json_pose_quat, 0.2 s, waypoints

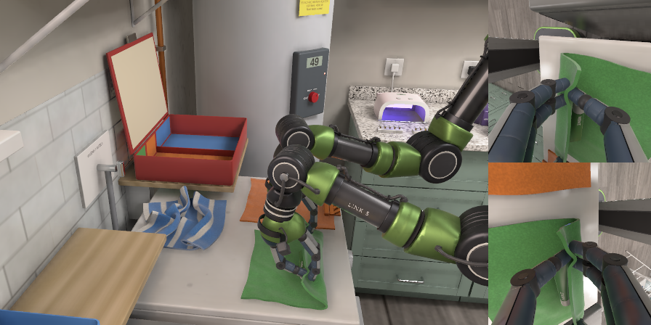R 518 -85 60, -47 0 -88, -88 1 47, 0, tips 0 -6 146, 12 8 148, -12 7 148. L 518 83 60, -47 1 -88, 88 -1 -47, 0, tips 0 6 145, 12 -8 148, -12 -7 147. Base. Camera 561 791 628, 11 -90 -42, -99 -13 1
{"right": {"position": [0.518, -0.085, 0.060], "rotation": [0.170, 0.684, -0.688, -0.170], "gripper": 0.000, "thumb": [0.000, -0.006, 0.146], "index": [0.012, 0.008, 0.148], "middle": [-0.012, 0.007, 0.148]}, "left": {"position": [0.518, 0.083, 0.060], "rotation": [0.172, -0.689, -0.684, 0.170], "gripper": 0.000, "thumb": [0.000, 0.006, 0.145], "index": [0.012, -0.008, 0.148], "middle": [-0.012, -0.007, 0.147]}, "base": [0.000, 0.000, 0.000]}

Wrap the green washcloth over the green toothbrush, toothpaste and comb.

{"right": {"position": [0.526, -0.085, 0.055], "rotation": [0.196, 0.677, -0.680, -0.200], "thumb": [0.000, 0.013, 0.136], "index": [0.012, -0.009, 0.141], "middle": [-0.012, -0.009, 0.140]}, "left": {"position": [0.527, 0.083, 0.055], "rotation": [0.199, -0.681, -0.676, 0.198], "thumb": [0.000, -0.010, 0.137], "index": [0.012, 0.006, 0.141], "middle": [-0.012, 0.007, 0.140]}}
